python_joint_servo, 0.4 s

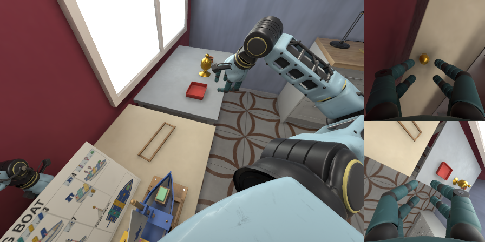R joints -45 72 68 129 75 -93 41, 400 -449 367, 44 -14 -89, 83 -32 46, 23, tips 19 -20 131, 19 19 131, -19 19 131, -19 -19 131. L joints 79 31 -118 55 -78 57 -100, 561 286 42, 0 0 -100, -54 -84 0, 37, tips 19 27 131, 19 -27 131, -19 -26 131, -19 26 131. Torso joints 848. Base. Camera 116 -47 694, 52 -38 -76, -59 -81 0
right.servo_j([-0.788, 1.257, 1.185, 2.245, 1.316, -1.617, 0.709])
right.gripper.move(0.023)
right.move_thumb(0.019, -0.020, 0.131)
right.move_index(0.019, 0.019, 0.131)
right.move_middle(-0.019, 0.019, 0.131)
right.move_ring(-0.019, -0.019, 0.131)
left.servo_j([1.373, 0.548, -2.060, 0.956, -1.357, 0.990, -1.749])
left.gripper.move(0.037)
left.move_thumb(0.019, 0.027, 0.131)
left.move_index(0.019, -0.027, 0.131)
left.move_middle(-0.019, -0.026, 0.131)
left.move_ring(-0.019, 0.026, 0.131)
torso.move(0.848)
base.move(0.000, 0.000, 0.000)

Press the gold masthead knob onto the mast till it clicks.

right.move_thumb(0.019, -0.020, 0.130)
right.move_middle(-0.019, 0.020, 0.131)
right.move_ring(-0.019, -0.019, 0.130)
left.servo_j([1.321, 0.513, -2.046, 0.879, -1.345, 0.969, -1.792])
left.gripper.move(0.012)
left.move_thumb(0.019, 0.014, 0.131)
left.move_index(0.019, -0.015, 0.131)
left.move_middle(-0.019, -0.014, 0.131)
left.move_ring(-0.019, 0.014, 0.131)
